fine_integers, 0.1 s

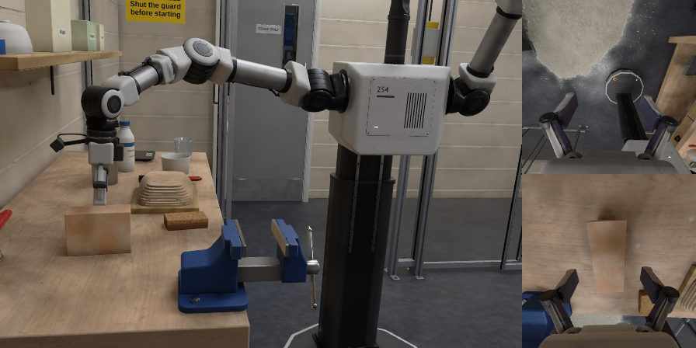R 396 -824 125, 1 -4 -100, -100 -9 0, 96. L 564 247 374, 0 0 -100, 0 -100 0, 96. Camera 1514 -651 464, -96 17 -24, 16 99 5
39560,-82390,12496,23013,-20971,538,9598,56392,24705,37429,-31407,0,38,9599

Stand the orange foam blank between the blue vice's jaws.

39674,-82004,10454,23108,-20865,510,9600,56351,24709,37447,-31416,0,17,9600
